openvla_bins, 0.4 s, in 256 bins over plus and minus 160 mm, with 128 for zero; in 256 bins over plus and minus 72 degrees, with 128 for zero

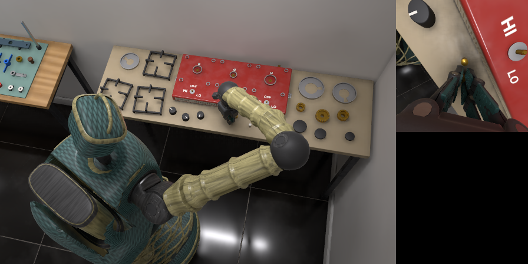R 139 -64 1814, 8 41 91, 84 -52 16, 8. Base. Camera 2482, -8 -41 -91

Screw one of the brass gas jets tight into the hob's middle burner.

127 114 105 128 125 122 13 128 128 128
